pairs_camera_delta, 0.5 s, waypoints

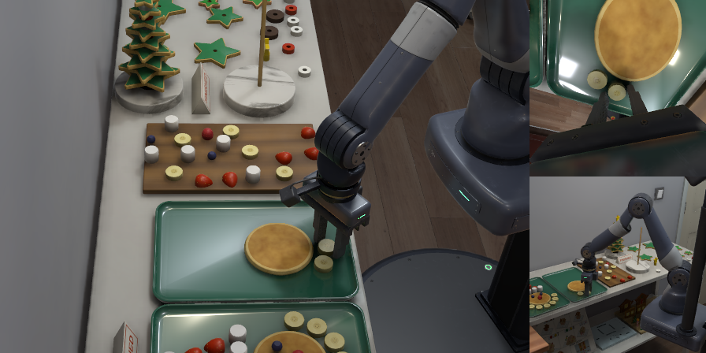R 107 109 1462, -5 73 68, -65 -54 53, 36. Base. Camera 1081, 5 -74 -68

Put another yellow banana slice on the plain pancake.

position x=-3 y=-29 z=-18 rotation rx=-0.2 ry=-1.5 rz=-1.6
